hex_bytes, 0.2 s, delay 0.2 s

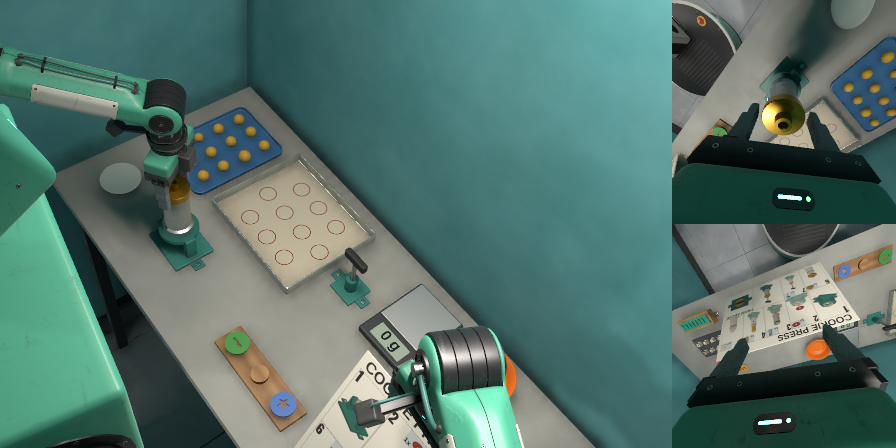R 190 884 333, 0 100 0, -49 0 87, 110. L -199 1099 877, 0 100 -1, 29 1 96, 72. Base. Camera 1281, 8 80 59, 100 -9 0

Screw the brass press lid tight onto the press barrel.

8008008008008008000008028067FD8087EF27A599800800800
